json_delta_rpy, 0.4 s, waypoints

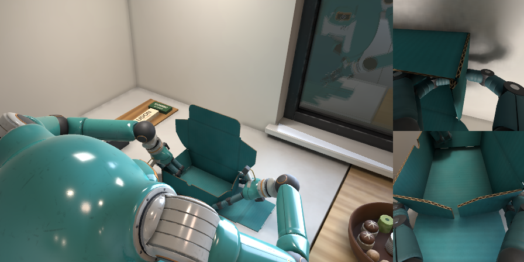R 485 -105 32, 1 84 -55, 100 -2 -1, 126, tips 0 -88 138, 12 82 141, -12 79 143. L 465 111 26, 33 -22 -92, 13 97 -19, 20, tips 0 19 128, 12 -19 130, -12 -16 131. Base. Camera -271 -451 847, 70 44 -56, 53 -85 1

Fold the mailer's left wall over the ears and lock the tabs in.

{"right": {"position": {"x": 0.0, "y": 0.2, "z": -0.4}, "thumb": {"thumb_x": 0.0, "thumb_y": 12.0, "thumb_z": 6.0}, "index": {"index_x": 0.0, "index_y": -4.4, "index_z": 2.1}, "middle": {"middle_x": 0.0, "middle_y": -14.1, "middle_z": 5.1}}, "left": {"position": {"x": 3.4, "y": 3.8, "z": -7.0}, "rotation": {"roll": 4.8, "pitch": -2.5, "yaw": 2.1}, "grip": 0.01, "thumb": {"thumb_x": 0.0, "thumb_y": -12.5, "thumb_z": -5.7}, "index": {"index_x": 0.0, "index_y": 10.5, "index_z": -4.0}, "middle": {"middle_x": 0.0, "middle_y": 12.9, "middle_z": -6.8}}, "base": {"forward": 0.0, "left": 0.1, "turn_left": 0.0}}
